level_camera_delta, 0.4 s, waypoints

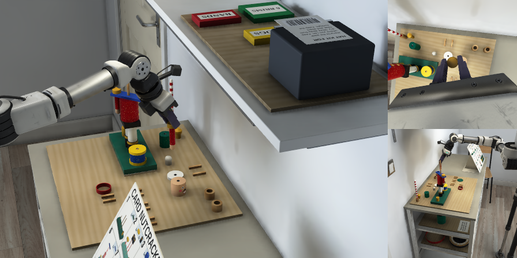R -65 818 1543, 38 87 31, 63 0 -78, 25. Base. Camera 1044, 0 48 88, 100 1 0

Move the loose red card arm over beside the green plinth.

R393420592500457500498 B500500500
